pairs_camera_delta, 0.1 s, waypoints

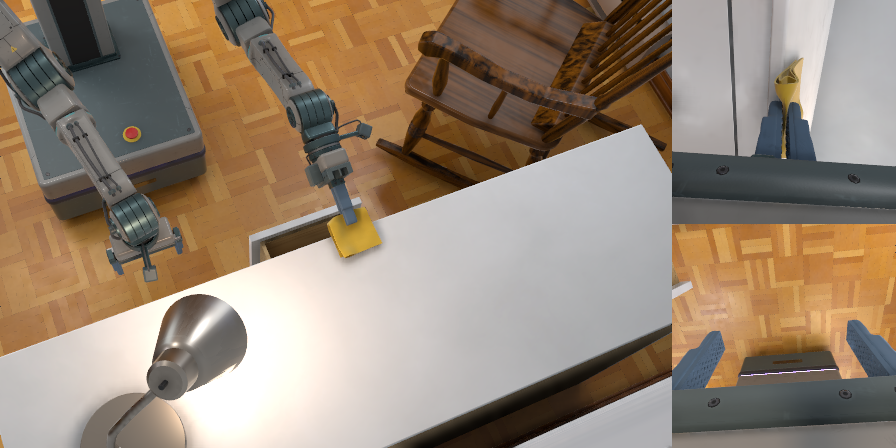R -372 68 1626, -9 38 92, -92 33 -22, 110. L 24 -11 1490, 34 94 -2, 20 -10 -97, 4. Camera 2216, 9 -38 -92

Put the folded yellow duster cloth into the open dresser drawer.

R: position x=+0 y=+1 z=+0 rotation rx=+0.0 ry=+0.1 rz=+0.0 | L: position x=-3 y=-13 z=-3 rotation rx=+7.1 ry=-2.9 rz=+1.9 grip=-3
